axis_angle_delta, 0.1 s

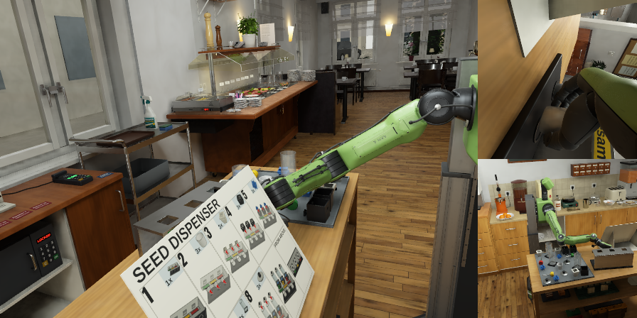R 508 -687 46, -6 -87 -49, 100 -7 0, 40, tips 15 17 124, 23 71 125, 7 72 125, -10 43 56. Base. Camera 1171 -203 519, -83 -47 -30, -47 88 -8

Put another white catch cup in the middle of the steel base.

position: 0.0 -1.9 -0.3; rotation: 0.02 0.00 -1.00 1.0; gripper: 2.4; thumb: 0.0 1.0 -0.2; index: -0.1 -0.4 -0.1; middle: 0.0 -0.5 -0.2; ring: 0.0 -0.1 0.0
base: 0.0 0.0 0.0
